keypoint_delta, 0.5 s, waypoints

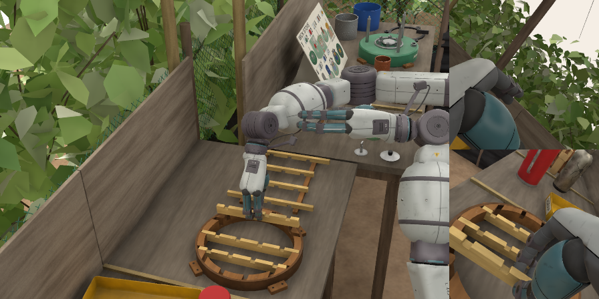R 40 1040 1231, 1 100 -6, -36 -5 -93, 7, tips 22 42 153, 34 71 154, 9 70 154. L 198 670 1137, -75 19 63, 66 29 69, 119, tips 21 13 152, 30 -130 154, 6 -130 154. Camera 1123, -3 55 83, 100 5 0

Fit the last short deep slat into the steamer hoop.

R497508488495500493500501507t501511496i499495498m500495498 L500500500501500501501500501
